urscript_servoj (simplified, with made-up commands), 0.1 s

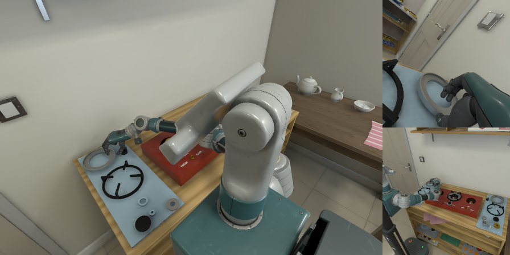R joints 68 25 -67 57 106 -39 -49, 740 -6 902, 25 33 -91, 50 76 41, 29, tips 15 24 124, 24 68 126, 6 68 125, -10 40 66, -21 39 59. Torso joints 658. Base. Camera -24 183 1558, 57 -55 -61, -71 -70 -4
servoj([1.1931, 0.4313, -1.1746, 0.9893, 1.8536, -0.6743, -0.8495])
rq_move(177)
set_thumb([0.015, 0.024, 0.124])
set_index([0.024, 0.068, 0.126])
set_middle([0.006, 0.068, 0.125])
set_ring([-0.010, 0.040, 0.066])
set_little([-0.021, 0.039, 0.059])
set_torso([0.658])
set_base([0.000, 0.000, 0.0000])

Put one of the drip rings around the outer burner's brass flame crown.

rq_move(215)
set_thumb([0.015, 0.033, 0.124])
set_index([0.024, 0.062, 0.126])
set_middle([0.006, 0.063, 0.125])
set_little([-0.022, 0.039, 0.058])
set_base([0.000, 0.000, 0.0002])
